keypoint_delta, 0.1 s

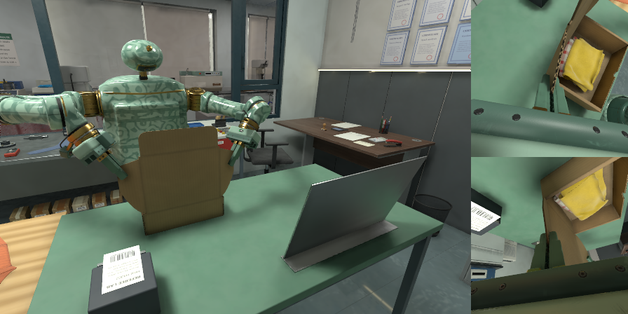R -309 269 597, 58 81 5, -10 0 100, 2. L -15 286 737, -45 76 -47, -72 1 69, 2. Base. Camera 475, 0 34 94, 100 -1 0

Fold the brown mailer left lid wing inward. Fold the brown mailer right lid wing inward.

R500500524497499479504499470 L482501515520499479517500489 B500500500
